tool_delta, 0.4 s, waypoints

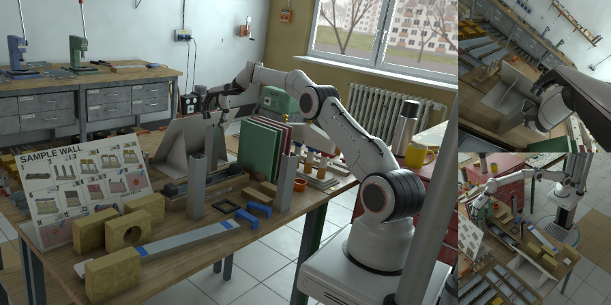R -22 488 1625, -12 99 12, -70 -17 70, 65, tips 21 23 176, 34 110 178, 9 110 178, -14 57 94, -31 56 85. Base. Camera 759, 3 36 93, 100 -9 0

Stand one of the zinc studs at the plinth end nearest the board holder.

R499492545500500500499t500500500i500500500r500500499l500500500
